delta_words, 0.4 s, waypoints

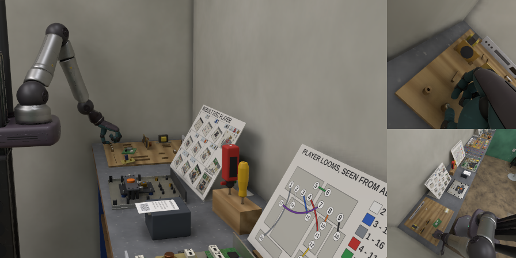R -399 527 2073, 5 100 2, 90 -5 43, 8, tips 18 30 106, 18 64 108, 7 44 74, -10 40 66, -21 39 59. Base. Camera 1368, 0 21 98, 100 -1 0

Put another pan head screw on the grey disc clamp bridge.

R down 6 near 1 tipaway 0 open 1t500499501i500501500m500500500r500500500l501500499 B500500500
